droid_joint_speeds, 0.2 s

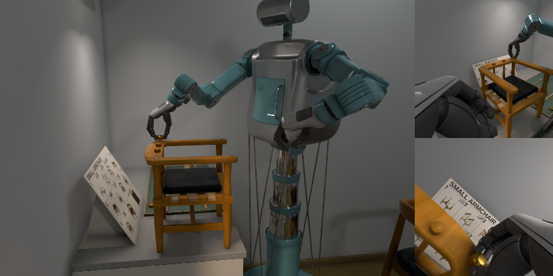R joints 57 0 -49 70 6 -94 64, 584 -53 1108, 0 0 -100, 93 -38 0, 18, tips 15 29 124, 24 62 126, 6 63 125. L joints 46 64 -24 47 115 -100 -43, 404 493 1174, -29 -53 -80, -83 55 -6, 8, tips 15 -35 124, 24 -58 125, 6 -59 125. Torso joints 489. Base. Camera 996 1182 1387, -44 -87 -22, -89 45 -1

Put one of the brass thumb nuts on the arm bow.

[-0.02, 0.00, 0.00, 0.00, -0.01, 0.01, 0.01, 0.97, -0.003, -0.018, 0.006, 0.002, 0.007, 0.004, 0.000, 0.013, 0.007, -0.01, 0.00, 0.00, 0.01, 0.01, 0.00, 0.00, 0.91, 0.000, 0.000, 0.000, 0.000, 0.000, 0.000, 0.000, 0.000, 0.000, 0.000, 0.000, 0.000, 0.00]
